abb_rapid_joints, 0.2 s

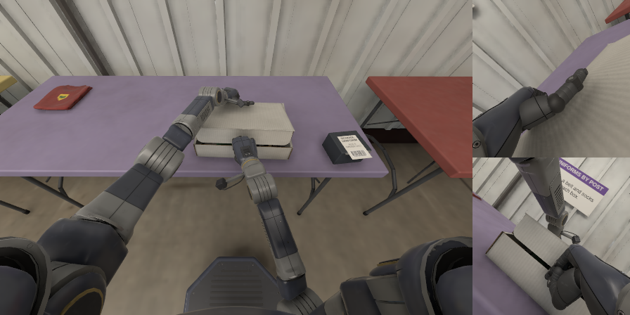R joints 84 -13 -107 107 -21 -33 8, 527 3 72, 63 17 -76, 74 19 65, 0, tips 21 44 80, 18 46 124, 6 44 75, -10 40 66, -22 39 60. L joints -7 73 -37 17 43 -29 -10, 807 12 58, 32 -12 -94, -87 35 -34, 6, tips 113 -47 53, 24 -71 126, 3 -64 126, -10 -40 60, -21 -40 54. Torso joints 451. Base. Camera 109 0 559, 61 0 -79, 0 -100 0
T_ROB_R: MoveAbsJ [83.6,-12.6,-106.8,107.4,-20.6,-33.1,7.8], vmax, fine, tool0;
T_ROB_R: g_MoveTo 0.0;
T_ROB_R: Set_thumb [21.2,43.9,80.4];
T_ROB_R: Set_index [17.6,45.9,123.8];
T_ROB_R: Set_middle [6.3,43.5,74.7];
T_ROB_R: Set_ring [-9.8,39.9,66.2];
T_ROB_R: Set_little [-22.4,38.6,59.9];
T_ROB_L: MoveAbsJ [-6.8,72.6,-37.4,16.7,43.5,-29.4,-9.7], vmax, fine, tool0;
T_ROB_L: g_MoveTo 6.2;
T_ROB_L: Set_thumb [113.1,-46.5,53.5];
T_ROB_L: Set_index [24.1,-71.4,125.9];
T_ROB_L: Set_middle [3.1,-64.0,126.3];
T_ROB_L: Set_ring [-9.7,-40.2,59.8];
T_ROB_L: Set_little [-21.0,-39.5,54.3];
Set_torso [450.6];
Set_base [0.0,0.0,0.0];

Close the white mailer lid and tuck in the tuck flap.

T_ROB_R: MoveAbsJ [90.5,-17.5,-110.8,108.1,-16.1,-40.8,0.2], vmax, fine, tool0;
T_ROB_R: Set_thumb [21.2,43.8,80.3];
T_ROB_R: Set_index [17.2,48.5,124.4];
T_ROB_R: Set_middle [6.3,45.8,76.4];
T_ROB_R: Set_ring [-9.7,39.7,66.2];
T_ROB_R: Set_little [-22.4,38.6,59.8];
T_ROB_L: MoveAbsJ [-6.6,72.2,-37.5,17.5,43.4,-29.8,-9.6], vmax, fine, tool0;
T_ROB_L: g_MoveTo 0.0;
T_ROB_L: Set_thumb [113.8,-45.7,52.8];
T_ROB_L: Set_index [24.4,-64.8,124.8];
T_ROB_L: Set_middle [3.2,-56.9,123.9];
T_ROB_L: Set_ring [-9.8,-40.2,59.7];
T_ROB_L: Set_little [-20.5,-39.5,54.7];
Set_base [0.1,-0.1,0.0];
